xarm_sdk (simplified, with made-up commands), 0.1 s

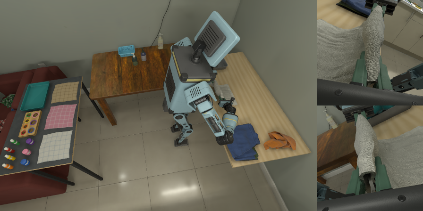R 323 -56 928, 0 96 -26, 98 -5 -20, 15. L 319 136 925, 0 -96 -26, -98 -6 20, 10. Base. Camera -348 -890 2207, 5 55 -83, 99 -15 -4
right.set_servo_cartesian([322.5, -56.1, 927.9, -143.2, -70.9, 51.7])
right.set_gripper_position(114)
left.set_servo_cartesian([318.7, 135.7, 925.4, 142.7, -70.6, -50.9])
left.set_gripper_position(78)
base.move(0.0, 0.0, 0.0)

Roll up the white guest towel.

right.set_servo_cartesian([326.2, -55.8, 935.5, -128.2, -68.2, 36.7])
right.set_gripper_position(59)
left.set_servo_cartesian([323.0, 135.4, 934.1, 128.2, -67.5, -36.3])
left.set_gripper_position(39)
